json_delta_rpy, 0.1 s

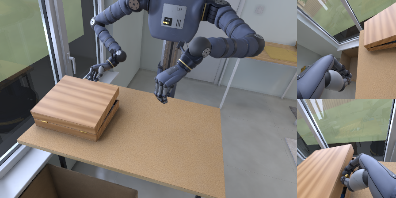R 363 -371 951, 77 0 -64, 0 -100 0, 6, tips 17 37 124, 20 54 123, 4 62 125, -12 56 121, -28 58 109. L 634 70 1138, 3 2 -100, -55 83 0, 0, tips 14 -40 123, 22 -49 125, 4 -49 125, -13 -51 122, -28 -53 109. Base. Camera 1262 139 1569, -80 -16 -58, -26 96 9

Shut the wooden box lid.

{"right": {"position": {"x": -0.7, "y": 0.0, "z": -3.0}, "rotation": {"roll": 0.0, "pitch": -0.2, "yaw": 0.0}, "grip": 0.00, "thumb": {"thumb_x": -0.5, "thumb_y": -0.6, "thumb_z": 1.1}}}
